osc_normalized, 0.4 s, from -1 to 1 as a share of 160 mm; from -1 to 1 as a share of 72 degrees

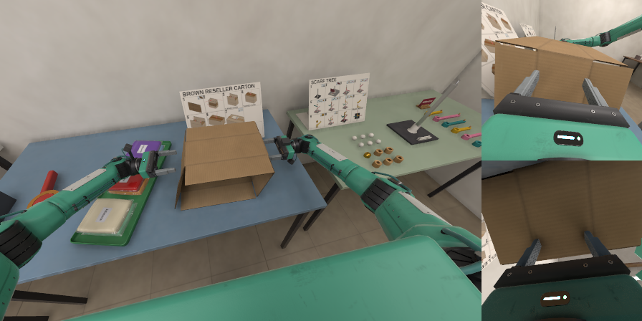R 657 -228 133, 2 100 0, -100 2 0, 90. L 667 166 138, -1 -100 0, -100 1 0, 90. Base. Head -11 49. Camera 133 -16 699, 64 -13 -75, -20 -98 0

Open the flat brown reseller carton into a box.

[0.006, 0.034, 0.015, 0.000, 0.000, 0.000, -0.64, -0.009, -0.171, -0.007, -0.001, 0.000, -0.009, -0.64, 0.000, 0.000, 0.000, 0.000, 0.000]
